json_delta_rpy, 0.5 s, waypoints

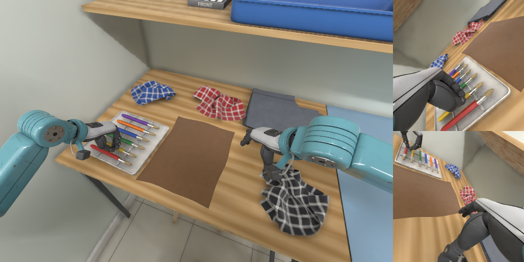R 450 -110 902, 0 0 -100, 88 47 0, 96, tips 15 -12 123, 21 106 124, 4 106 125. L 463 339 841, 1 1 -100, -96 28 0, 0, tips 15 -41 123, 21 -53 125, 4 -55 124. Base. Head 9 49. Camera 160 12 1323, 65 10 -75, 15 -99 0

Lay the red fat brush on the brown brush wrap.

{"right": {"position": {"x": -0.1, "y": 0.0, "z": 0.0}, "thumb": {"thumb_x": -0.1, "thumb_y": 0.1, "thumb_z": 0.0}, "index": {"index_x": 0.0, "index_y": -0.1, "index_z": 0.0}, "middle": {"middle_x": 0.0, "middle_y": -0.1, "middle_z": 0.0}}, "left": {"position": {"x": -3.2, "y": 38.3, "z": -17.5}, "rotation": {"roll": -2.3, "pitch": -6.3, "yaw": 0.1}, "grip": 0.22, "thumb": {"thumb_x": 0.0, "thumb_y": 12.0, "thumb_z": 2.0}, "index": {"index_x": 0.0, "index_y": -11.0, "index_z": 1.0}, "middle": {"middle_x": 0.0, "middle_y": -10.0, "middle_z": 1.0}}, "base": {"forward": 0.1, "left": -0.1, "turn_left": 0.0}}
